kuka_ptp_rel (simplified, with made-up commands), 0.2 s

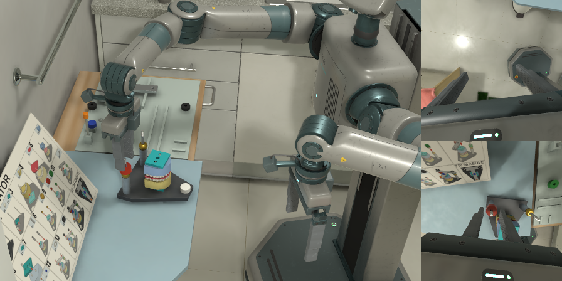R joints 100 -1 -93 58 -80 93 -90, 697 74 136, 0 0 -100, -52 -86 0, 41. L joints 18 114 1 123 120 -93 31, 355 487 254, 0 0 -100, 0 -100 0, 128. Torso joints 607. Base. Camera 757 1380 1319, -16 -74 -65, -98 19 3

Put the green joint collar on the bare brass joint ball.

R: PTP_REL {A1 2.06, A2 3.13, A3 1.08, A4 2.75, A5 1.15, A6 2.00, A7 -0.05}
L: PTP_REL {A1 -0.26, A2 0.11, A3 0.21, A4 -0.01, A5 0.06, A6 0.08, A7 0.04}
